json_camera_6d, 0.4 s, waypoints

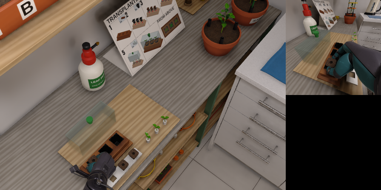R -179 245 1227, -45 12 88, 65 -64 42, 13, tips 15 23 122, 15 68 123, 6 34 79, -8 29 72, -17 31 64. Base. Camera 1240, 0 -55 -84
{"arm": {"position": [-0.179, 0.245, 1.227], "rotation": [-0.615, -0.761, -0.207, 0.647, -0.637, 0.420], "gripper": 0.013, "thumb": [0.015, 0.023, 0.122], "index": [0.015, 0.068, 0.123], "middle": [0.006, 0.034, 0.079], "ring": [-0.008, 0.029, 0.072], "little": [-0.017, 0.031, 0.064]}, "base": [0.000, 0.000, 0.000]}

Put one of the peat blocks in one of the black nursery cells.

{"arm": {"position": [-0.179, 0.248, 1.230], "rotation": [-0.616, -0.761, -0.205, 0.646, -0.637, 0.420], "gripper": 0.000, "thumb": [0.016, 0.028, 0.121], "index": [0.016, 0.063, 0.122], "middle": [0.006, 0.034, 0.079], "ring": [-0.008, 0.029, 0.071], "little": [-0.017, 0.031, 0.065]}, "base": [0.000, 0.000, 0.000]}
